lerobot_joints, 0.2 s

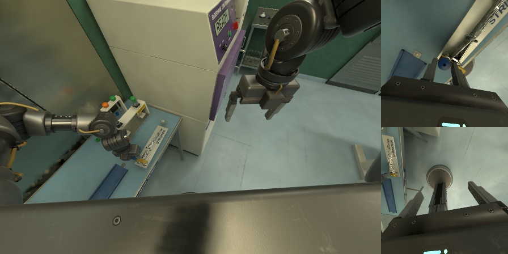R joints 128 32 -89 141 -76 36 -156, 340 -184 1337, 0 0 -100, 0 -100 0, 110. L joints 75 44 -113 118 -64 -26 158, 383 286 958, 3 0 -100, -4 -100 0, 35. Torso joints 941. Camera 120 -4 1624, 55 -3 -83, -6 -100 0
{"right_j1.pos": 127.8, "right_j2.pos": 31.7, "right_j3.pos": -88.9, "right_j4.pos": 140.9, "right_j5.pos": -76.1, "right_j6.pos": 36.1, "right_j7.pos": -155.9, "right_grip.pos": 100, "left_j1.pos": 75.2, "left_j2.pos": 43.7, "left_j3.pos": -112.8, "left_j4.pos": 118.0, "left_j5.pos": -64.0, "left_j6.pos": -26.0, "left_j7.pos": 158.4, "left_grip.pos": 31, "t1.pos": 941.2}

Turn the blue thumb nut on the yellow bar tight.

{"right_j1.pos": 127.8, "right_j2.pos": 31.7, "right_j3.pos": -88.9, "right_j4.pos": 141.0, "right_j5.pos": -76.1, "right_j6.pos": 36.1, "right_j7.pos": -155.8, "right_grip.pos": 100, "left_j1.pos": 75.6, "left_j2.pos": 43.2, "left_j3.pos": -112.5, "left_j4.pos": 116.8, "left_j5.pos": -64.8, "left_j6.pos": -23.5, "left_j7.pos": 158.9, "left_grip.pos": 31, "t1.pos": 941.2}
